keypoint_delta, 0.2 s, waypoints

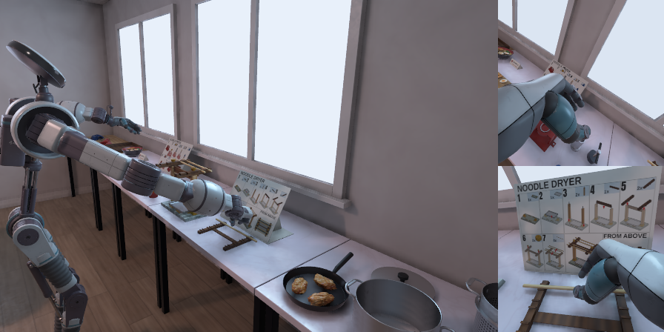R -45 713 1520, -34 80 49, 84 3 54, 10, tips 22 37 153, 23 80 155, 8 54 92. L -762 346 2153, 81 58 -8, -9 0 -100, 47, tips 21 -24 153, 30 -91 155, 6 -91 154. Base. Camera 1577, 1 26 97, 100 -3 0

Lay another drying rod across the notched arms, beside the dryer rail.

R497522507501500501501500501t500500500i500500500m500500500 L500500500501500505500500496t500500500m500500500 B500500500
